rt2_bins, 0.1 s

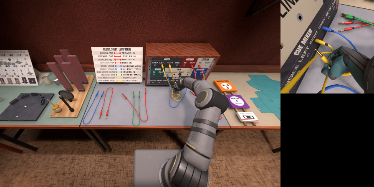R 661 -113 44, 54 54 -64, 2 -77 -64, 0, tips 15 32 89, 16 51 90, 5 38 53. Base. Head 0 49. Camera 17 159 710, 66 0 -75, 0 -100 0

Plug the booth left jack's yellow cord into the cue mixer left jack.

0 129 129 127 128 128 128 255 128 128 128 128 128 128 128 128 128 128 128 128 128 128
